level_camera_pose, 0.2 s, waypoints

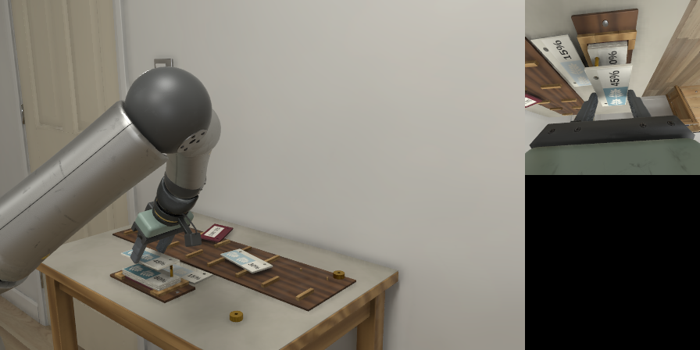R -243 396 1009, -44 81 40, -66 1 -75, 55. Base. Camera 466, 0 22 97, 100 1 0
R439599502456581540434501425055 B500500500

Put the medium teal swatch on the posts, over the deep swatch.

R439599502456581540434501425045
